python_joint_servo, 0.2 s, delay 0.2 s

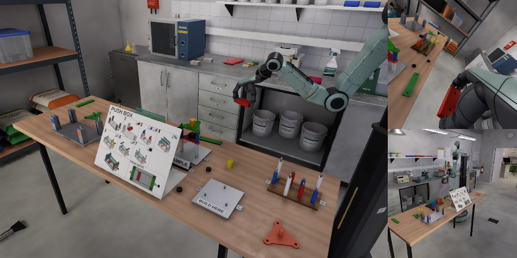R joints -65 16 108 -22 -94 30, 372 484 228, 0 -1 -100, 89 46 0, 78, tips 20 8 149, 30 106 150, 8 105 150, -14 51 68. Torso joints 822. Base. Camera -710 1076 734, 83 -24 -49, -27 -96 2
arm.servo_j([-1.133, 0.286, 1.884, -0.379, -1.632, 0.525])
arm.gripper.move(0.078)
arm.move_thumb(0.020, 0.008, 0.149)
arm.move_index(0.030, 0.106, 0.150)
arm.move_middle(0.008, 0.105, 0.150)
arm.move_ring(-0.014, 0.051, 0.068)
torso.move(0.822)
base.move(0.000, 0.000, 0.000)

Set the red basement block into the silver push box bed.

arm.servo_j([-1.132, 0.287, 1.883, -0.377, -1.632, 0.524])
arm.gripper.move(0.063)
arm.move_thumb(0.021, 0.027, 0.148)
arm.move_index(0.030, 0.096, 0.150)
arm.move_middle(0.008, 0.094, 0.149)
base.move(0.065, 0.002, 0.060)
